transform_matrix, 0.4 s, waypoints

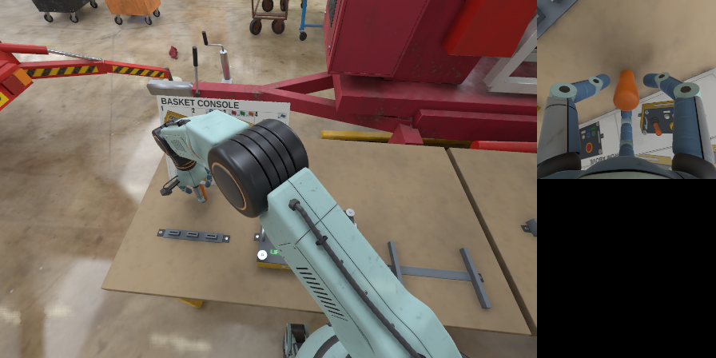R 421 485 52, 0 0 -100, 86 50 0, 53, tips 0 -34 146, 30 17 146, -30 17 147. Base. Camera 41 217 701, 57 5 -82, 10 -100 0
matrix: -0.502 0.865 -0.002 0.421 0.865 0.502 -0.003 0.485 -0.002 -0.003 -1.000 0.052; gripper: 0.053; thumb: 0.000 -0.034 0.146; index: 0.030 0.017 0.146; middle: -0.030 0.017 0.147
base: 0.000 0.000 0.000

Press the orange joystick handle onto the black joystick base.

matrix: -0.502 0.865 0.000 0.421 0.865 0.502 -0.001 0.485 -0.001 -0.001 -1.000 0.025; index: 0.031 0.017 0.146
